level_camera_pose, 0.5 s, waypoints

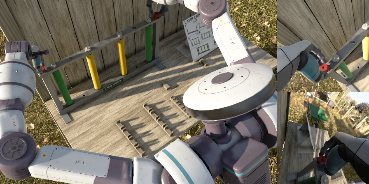R 77 921 1270, 0 100 0, 100 0 5, 23, tips 21 32 153, 33 77 154, 8 73 154. L -515 919 857, -1 100 -1, 31 0 -95, 26, tips 20 -34 153, 33 -82 154, 9 -79 154. Base. Camera 1326, -3 80 60, 100 4 0
R519730568500600500600500505023t500500500i500500500m500500500 L371730464499600499531500405026t500500500i500500500m500500500 B500500500

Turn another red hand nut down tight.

R519730568500600500600500504008t506538487i497481493m500482491 L372730465500600500452500412011t504486497i500504499m500505498
